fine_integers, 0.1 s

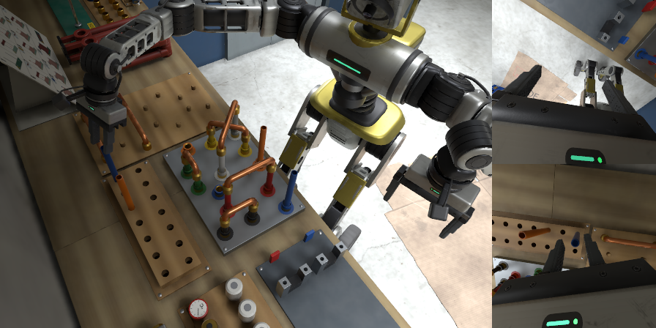R 612 -326 985, 31 2 -95, 7 -100 0, 36. L 320 310 1043, 0 0 -100, 0 -100 0, 110. Base. Camera 827 283 1682, -46 -37 -81, -66 75 4
61244,-32592,98450,-30927,-1016,-4906,3570,31972,31022,104331,31412,7,13,11000,0,0,0

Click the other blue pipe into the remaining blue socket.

61265,-32628,96011,-30915,-993,-4923,3570,31996,31002,104329,31415,8,7,11000,-10,-8,-4
